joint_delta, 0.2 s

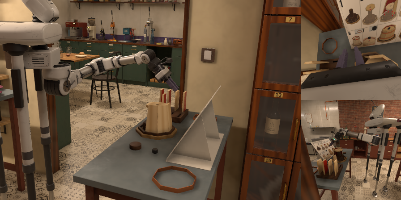R joints -65 96 74 107 99 64 -23, 843 38 231, 66 -23 -72, -38 -92 -5, 22. Torso joints 594. Base. Camera 562 -1429 587, 10 96 -27, 100 -9 3

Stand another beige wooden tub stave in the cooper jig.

R500516513503556509394500 B500500500
